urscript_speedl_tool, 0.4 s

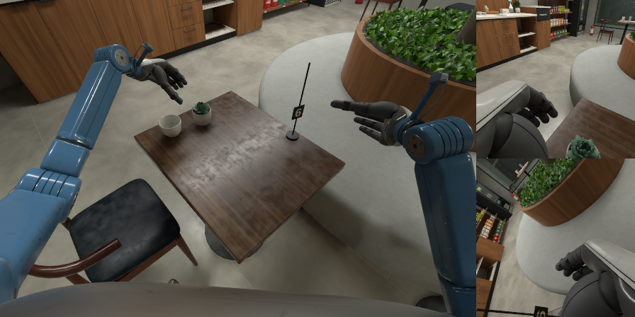R 341 411 583, -61 26 75, 77 42 48, 136, tips 21 -15 175, 30 148 177, 6 149 178, -18 150 173, -40 147 146. L -237 511 837, 58 81 3, 7 -1 -100, 112, tips 21 0 176, 30 -133 178, 6 -134 178, -18 -134 173, -39 -135 152. Camera 1429, 0 74 67, 100 0 0

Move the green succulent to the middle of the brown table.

speedl(in_tool([0.000, 0.001, -0.002, 0.00, 0.00, 0.00]), a=5) # right
rq_move(0) # right
set_thumb([0.000, 0.000, 0.000]) # right
set_index([0.000, 0.000, 0.000]) # right
set_middle([0.000, 0.000, 0.000]) # right
set_ring([0.000, 0.000, 0.000]) # right
set_little([0.000, 0.000, 0.000]) # right
speedl(in_tool([0.002, -0.006, 0.007, -0.01, 0.00, 0.01]), a=5) # left
rq_move(45) # left
set_thumb([0.000, 0.000, 0.000]) # left
set_index([0.000, 0.000, 0.000]) # left
set_middle([0.000, 0.000, 0.000]) # left
set_ring([0.000, 0.000, 0.000]) # left
set_little([0.000, 0.000, 0.000]) # left
